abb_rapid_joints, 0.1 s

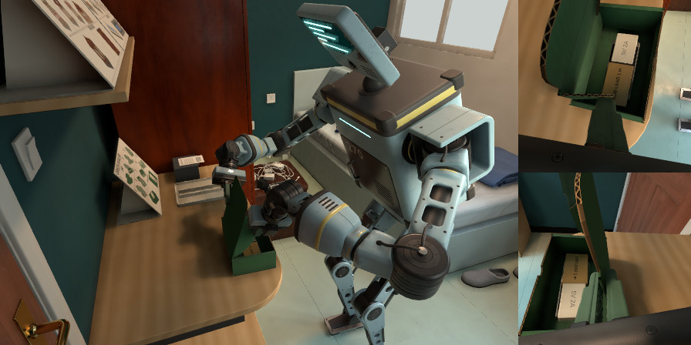R joints 60 34 -34 97 92 -61 -72, 544 -91 911, 19 88 -44, 94 -3 35, 6. L joints 92 43 -73 111 76 -64 -32, 509 92 912, 22 -50 -84, -96 3 -27, 0. Torso joints 420. Base. Camera 709 795 1517, -25 -84 -49, -95 31 -3
T_ROB_R: MoveAbsJ [60.1,33.7,-34.5,97.2,92.0,-60.6,-71.5], vmax, fine, tool0;
T_ROB_R: g_MoveTo 6.5;
T_ROB_L: MoveAbsJ [92.1,43.2,-72.6,111.0,76.1,-63.9,-32.0], vmax, fine, tool0;
T_ROB_L: g_MoveTo 0.0;
Set_torso [419.7];
Set_base [0.0,0.0,0.0];

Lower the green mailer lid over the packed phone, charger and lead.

T_ROB_R: MoveAbsJ [55.1,35.2,-33.2,102.3,89.0,-55.2,-77.4], vmax, fine, tool0;
T_ROB_R: g_MoveTo 0.0;
T_ROB_L: MoveAbsJ [88.9,45.8,-73.8,117.4,65.3,-59.4,-28.4], vmax, fine, tool0;
Set_base [-0.1,0.0,0.0];
